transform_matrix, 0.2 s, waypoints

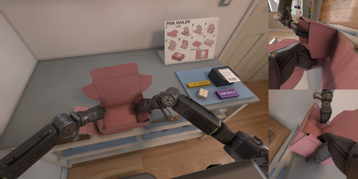R 434 -126 33, 14 2 -99, 26 96 6, 48, tips 13 11 105, 18 71 105, 4 72 105, -10 81 102, -23 80 90. L 473 95 45, 66 -8 -75, 3 100 -8, 0, tips 12 -33 104, 17 -42 105, 4 -44 106, -11 -45 102, -24 -40 92. Base. Head -11 50. Camera 128 -15 621, 62 -13 -77, -20 -98 0
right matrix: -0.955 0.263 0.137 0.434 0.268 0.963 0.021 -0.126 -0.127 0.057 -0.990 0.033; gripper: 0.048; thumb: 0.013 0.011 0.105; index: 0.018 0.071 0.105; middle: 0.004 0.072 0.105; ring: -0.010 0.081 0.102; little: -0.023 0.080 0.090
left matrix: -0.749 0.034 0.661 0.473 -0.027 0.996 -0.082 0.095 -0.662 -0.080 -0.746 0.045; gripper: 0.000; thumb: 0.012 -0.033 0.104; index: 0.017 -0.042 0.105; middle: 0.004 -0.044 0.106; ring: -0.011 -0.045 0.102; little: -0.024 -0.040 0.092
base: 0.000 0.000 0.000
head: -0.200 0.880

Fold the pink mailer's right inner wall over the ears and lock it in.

right matrix: -0.963 0.228 0.141 0.435 0.233 0.972 0.017 -0.129 -0.133 0.049 -0.990 0.034; gripper: 0.009; thumb: 0.015 0.038 0.099; index: 0.017 0.051 0.102; middle: 0.004 0.057 0.102; ring: -0.010 0.073 0.102; little: -0.023 0.079 0.091
left matrix: -0.750 0.029 0.661 0.473 -0.031 0.996 -0.079 0.096 -0.661 -0.080 -0.746 0.044; thumb: 0.021 -0.064 0.087; index: 0.015 -0.024 0.096; middle: 0.004 -0.037 0.102; ring: -0.010 -0.040 0.099
